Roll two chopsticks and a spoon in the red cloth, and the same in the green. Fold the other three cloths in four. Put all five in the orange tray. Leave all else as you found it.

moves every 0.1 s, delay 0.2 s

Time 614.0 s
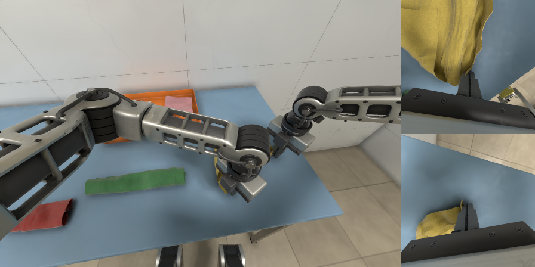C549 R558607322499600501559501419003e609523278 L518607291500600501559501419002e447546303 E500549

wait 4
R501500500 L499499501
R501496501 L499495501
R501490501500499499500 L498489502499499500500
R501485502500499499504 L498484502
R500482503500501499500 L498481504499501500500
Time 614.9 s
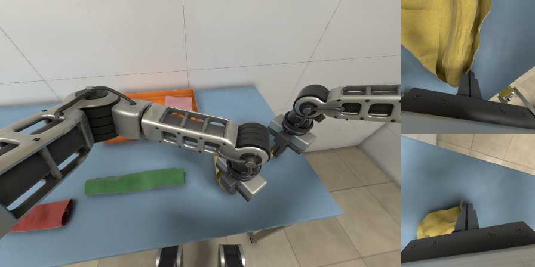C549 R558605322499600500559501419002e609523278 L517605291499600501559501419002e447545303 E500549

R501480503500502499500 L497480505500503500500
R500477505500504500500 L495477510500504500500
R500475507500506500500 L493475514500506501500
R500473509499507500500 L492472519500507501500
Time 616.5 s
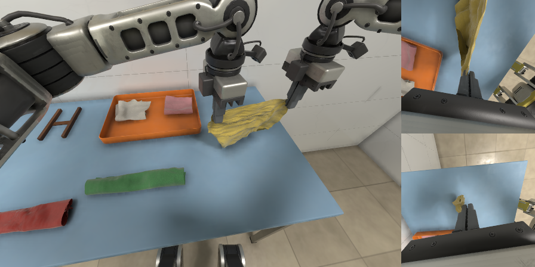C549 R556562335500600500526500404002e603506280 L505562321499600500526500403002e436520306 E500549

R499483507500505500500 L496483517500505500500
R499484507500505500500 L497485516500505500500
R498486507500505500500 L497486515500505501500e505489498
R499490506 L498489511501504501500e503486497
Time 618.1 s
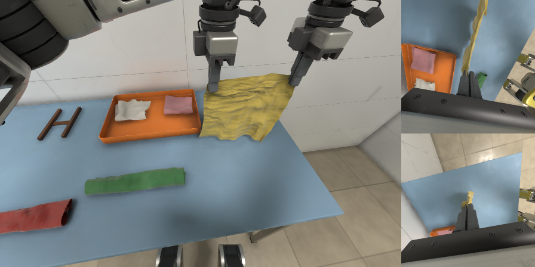C549 R555551340500600500515500401002e599502283 L503551332499600500515500401002e438509305 E500549

hold
hold
hold
hold
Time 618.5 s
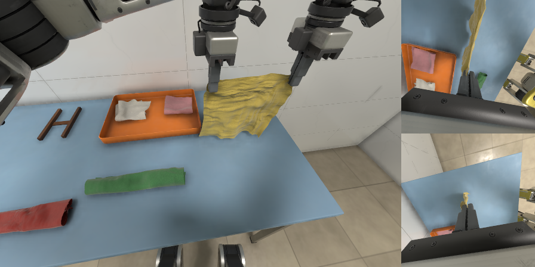C549 R555551340500600500515500401002e599502283 L503551332499600500515500401002e438509305 E500549

hold
hold
hold
hold
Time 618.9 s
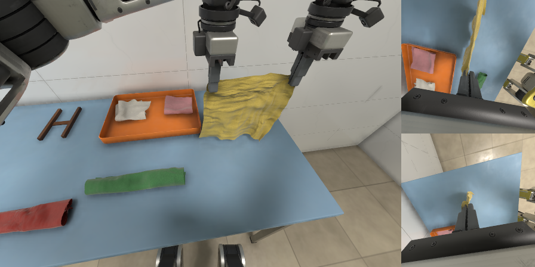C549 R555551340500600500515500401002e599502283 L503551332499600500515500401002e438509305 E500549

hold
hold
hold
hold
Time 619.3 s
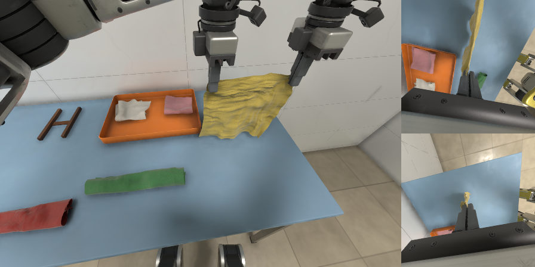C549 R555551340500600500515500401002e599502283 L503551332499600500515500401002e438509305 E500549

hold
hold
hold
hold
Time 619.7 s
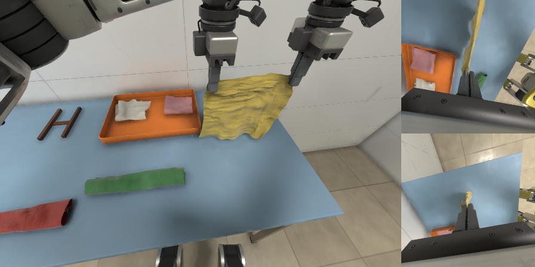C549 R555551340500600500515500401002e599502283 L503551332499600500515500401002e438509305 E500549

hold
hold
hold
hold
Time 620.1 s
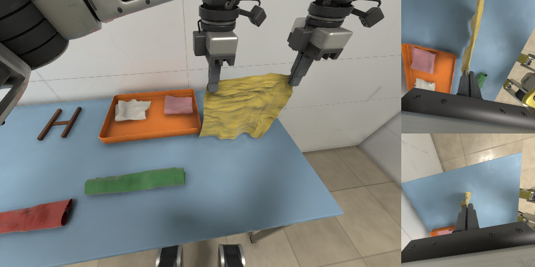C549 R555551340500600500515500401002e599502283 L503551332499600500515500401002e438509305 E500549

hold
R502504502 L501504502
R503508503 L502508503
R503512502 L503511502
R503513499 L503513499
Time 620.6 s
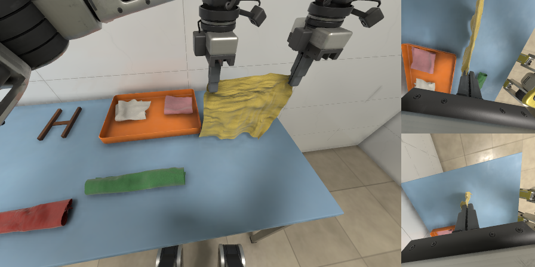C549 R555551340500600500515500401002e599502283 L503551333499600500515500401002e438510305 E500549

R504514493 L504514493
R505513487 L504514487
R505513483501500500500 L504513483501500500500
R504512482502500500500 L504512482502500500500
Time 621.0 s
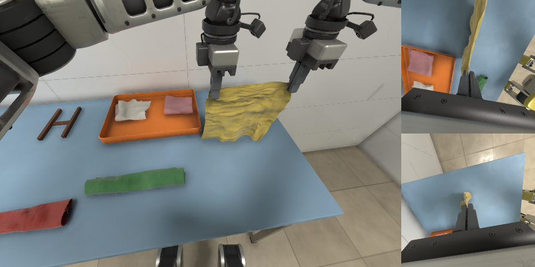C549 R557557339500600500515500401002e601504282 L505556332499600500515500401002e439512305 E500549

R504512481502500500500 L504512481502500500500
R504511480502500500500e514503484 L504511479502500500500
R504511479503500500500e514504483 L504511478502500501500
R503511478503500501500e514505482 L503511478503500501500
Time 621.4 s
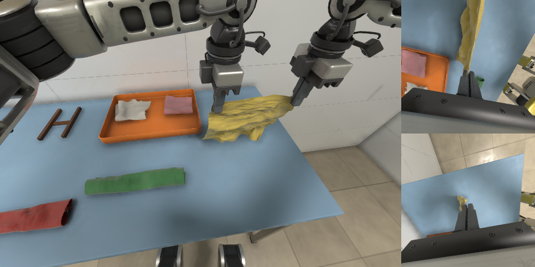C549 R559563331500600503515503401002e608507275 L507563323499600503515503401002e437515306 E500549

R504512478 L503512479
R504512479501500500500 L503513480502500500500
R503514480501500500500 L503514480
R503515481 L503514480
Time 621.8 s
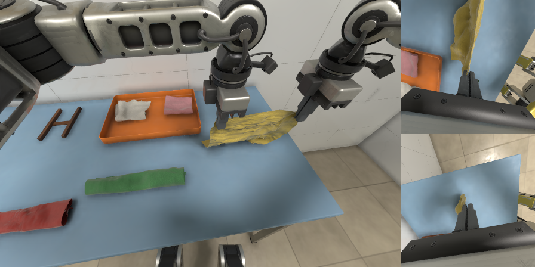C549 R560567323499600506515506401002e613509270 L508567315498600506515506401002e437516306 E500549

R503515481 L503515481
R503515481 L503515481
R503515481 L503515481
R503514482 L502515482
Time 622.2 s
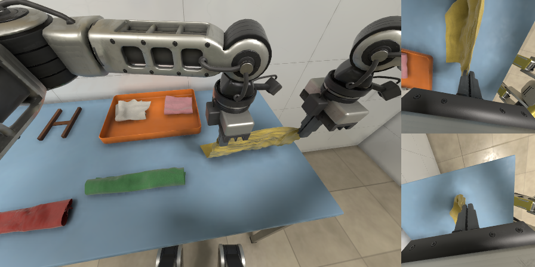C549 R561573314499600507515507401002e617513264 L509573307498600507515508401002e438518306 E500549

R502514483499500500500 L502514483498500500500
R502513484497500499500 L502513484497500500500
R503513485496500499500 L502513485496500500500
R503512486496500499500 L502512485496501499500
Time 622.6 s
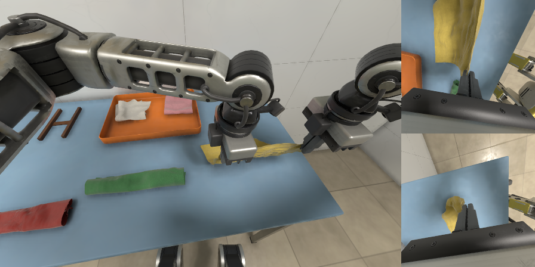C549 R562580306499600507515507401002e620517259 L510579299498600506515506401002e440521306 E500549

R502509489497500500500 L502509488497500499500
R501506492497500500500 L501506493498500500500
hold
L500501499
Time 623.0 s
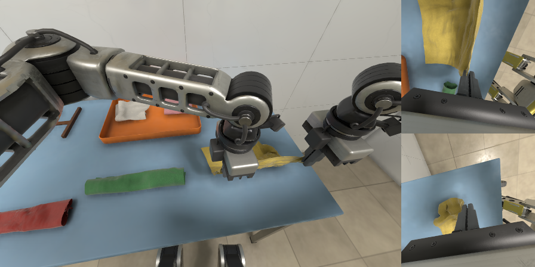C549 R563585300500600501515501401002e621519257 L511585293499600501515501401002e441526306 E500549

hold
hold
hold
R500493504 L499493504
R499486508 L499486508
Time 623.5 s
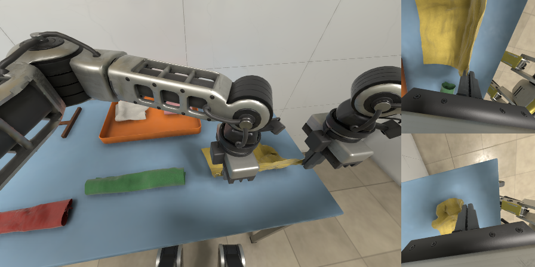C549 R563585299500600500515500401002e620519257 L511585292499600500514500401002e441526306 E500549

R498479513 L498479514
R499476517e494487510 L498475517
R499474519 L498474519
R499474520 L498475520500500500500
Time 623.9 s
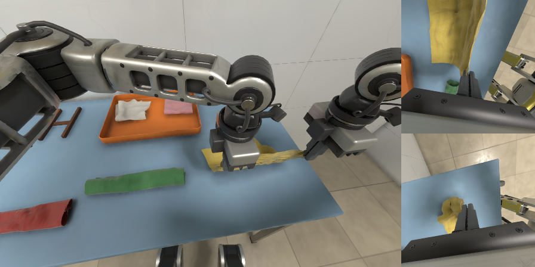C549 R563579304500600500515500401002e620517258 L511578296499600500514500401002e440523306 E500549

R498475521 L498475521
R498476523 L498475523
R499476524 L499476524
R500477525 L499477524
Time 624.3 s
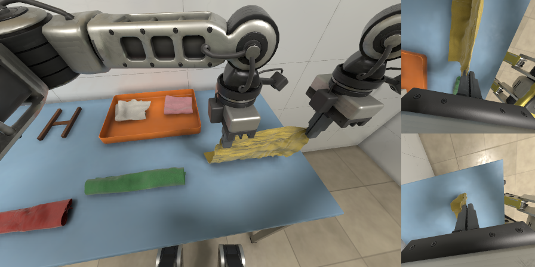C549 R562566314500600500515500401002e615511265 L510566306499600500514500401002e438516306 E500549

R500479525 L499479524
R501481525 L500481525
R502483525 L501483525
R503484525e488489512 L502484525
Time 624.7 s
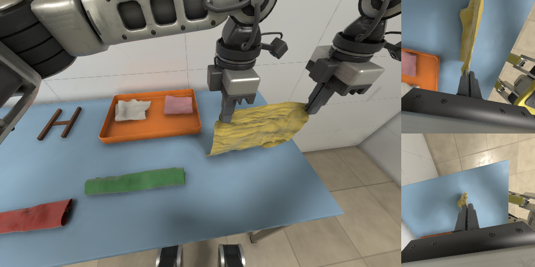C549 R562558323500600499515499401002e612507270 L510558315499600500515500401002e439513305 E500549

R504485525 L503485526
R505486526 L504487526
R506490525 L505490524
R506493522 L504493522
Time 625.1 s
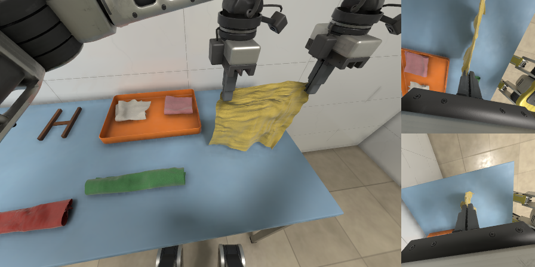C549 R563551334500600499515499401002e607503276 L511551326499600500514500401002e443510305 E500549

R505496519 L504496519
R504499517 L503499517
R504501515 L503501516
R504501514 L503502515
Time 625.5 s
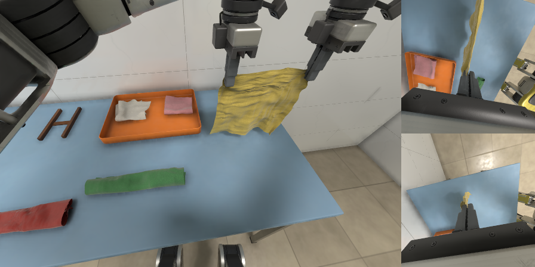C549 R566549344500600499515499401002e601502282 L513548336499600500514500401002e451508303 E500549

R504501513 L503502512
R504502511 L503502510
R503502507 L502502508
R502501505 L501502505
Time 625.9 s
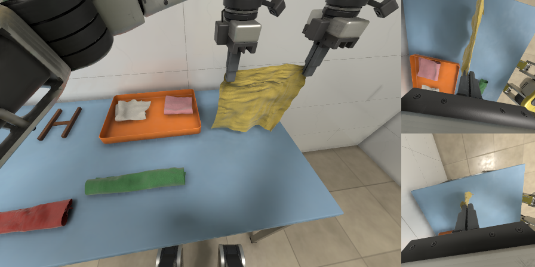C549 R567549349500600499515499401002e598503285 L515549342499600500514500401002e456508302 E500549

hold
L500501501
hold
hold
